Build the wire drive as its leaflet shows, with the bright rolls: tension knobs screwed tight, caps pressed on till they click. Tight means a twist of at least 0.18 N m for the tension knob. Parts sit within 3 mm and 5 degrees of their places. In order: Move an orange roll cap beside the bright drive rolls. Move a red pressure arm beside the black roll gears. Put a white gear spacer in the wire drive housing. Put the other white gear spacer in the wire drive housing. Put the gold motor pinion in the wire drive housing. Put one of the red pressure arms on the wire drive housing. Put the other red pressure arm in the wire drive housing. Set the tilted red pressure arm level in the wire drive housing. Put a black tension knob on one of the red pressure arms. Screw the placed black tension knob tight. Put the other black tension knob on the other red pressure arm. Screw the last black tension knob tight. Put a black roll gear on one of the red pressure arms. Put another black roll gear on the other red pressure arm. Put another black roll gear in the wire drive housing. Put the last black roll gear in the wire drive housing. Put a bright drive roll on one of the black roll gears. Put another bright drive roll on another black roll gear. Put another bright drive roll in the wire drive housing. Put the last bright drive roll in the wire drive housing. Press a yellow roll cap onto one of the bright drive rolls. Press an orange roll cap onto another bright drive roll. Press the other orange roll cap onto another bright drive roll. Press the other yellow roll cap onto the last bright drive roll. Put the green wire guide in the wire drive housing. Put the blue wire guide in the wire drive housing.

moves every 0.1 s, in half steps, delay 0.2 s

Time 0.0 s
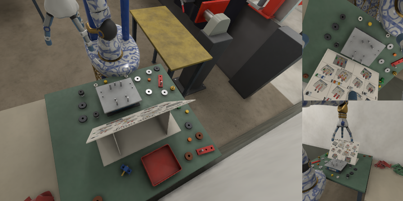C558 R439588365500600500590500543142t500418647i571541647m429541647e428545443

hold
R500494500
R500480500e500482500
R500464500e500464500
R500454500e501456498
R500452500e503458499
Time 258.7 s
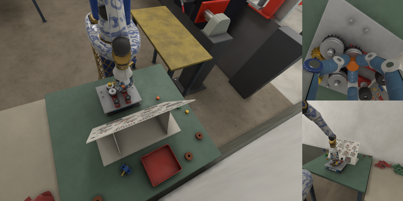C558 R479657364500600499544500410013t500487645i512507644m486508645e462538423

R500494500
hold
Ri474485481m527485481
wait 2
Rt500511495i486492492m515492492
Rt500501500i499500500m501500500
Rt500499500i501500500m499500500
Rt500499499i501501499m499501499
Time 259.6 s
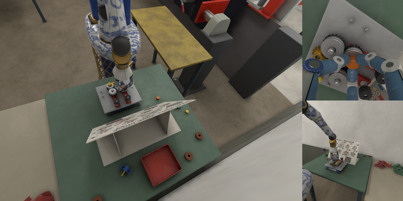C558 R479656364500600500544500410014t500486646i513508646m486508646e461538424

Rt500499499i501501499m499501499
R500498500t500498499i502501499m499501499
hold
Ri501500500
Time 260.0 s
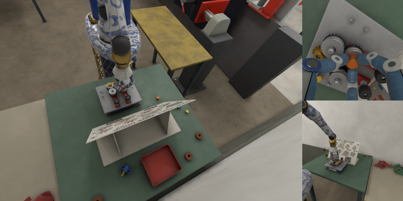C558 R479656364500600500544500410019t500484646i514509645m483509646e461538424

R500494500t500498501i501500501m500500501
R500484500t500498501i502501501m499500501
R506470501t500493501i505503501m496502501
R515458502i505503501
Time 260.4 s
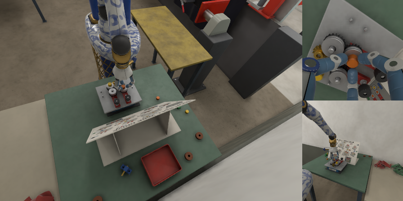C558 R479655364500600500544500410022t500482646i516510645m483510646e461538424

R534462501m497502500
R557478501
R579500500m499501500
R592518498
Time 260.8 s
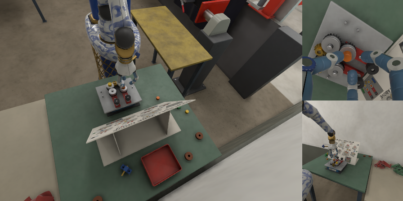C558 R486647364500600500545500411033t500475646i521512646m479512647e463536428

R598532499
R598540499
R595544500
R593546499
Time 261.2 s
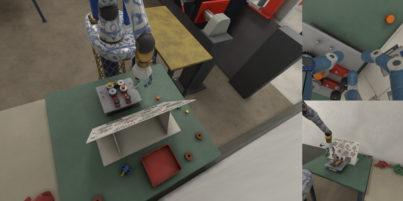C558 R507653364499600501544501410033t500475646i521512646m479512647e473542422

R583544500
R569540501
R549530499
R531520499
